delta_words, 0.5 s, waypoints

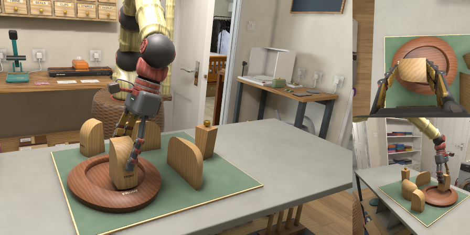R -112 337 663, -26 95 -15, -50 0 86, 74. Base. Camera 453, 2 32 95, 100 -6 0

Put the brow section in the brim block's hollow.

R left 1 down 12 tipaway 0 close 9 B500500500
